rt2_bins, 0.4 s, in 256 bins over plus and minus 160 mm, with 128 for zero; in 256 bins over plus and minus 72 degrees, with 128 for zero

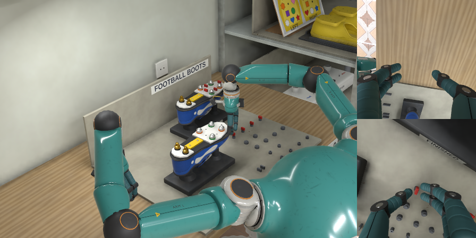R 612 -133 53, 0 -1 -100, 73 -68 0, 15, tips 0 -17 145, 12 16 146, -12 15 147. L 349 458 177, 0 -1 -100, 91 41 0, 62, tips 0 40 145, 12 -39 146, -12 -39 147. Base. Camera -741 850 1076, 76 -42 -50, -51 -86 -5

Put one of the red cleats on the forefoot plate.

0 128 130 122 129 128 143 223 128 128 128 128 128 128 128 128 128 128 128 128 128 128 128 128 128 128 128 128 128 128 128 128 128 128 128 128
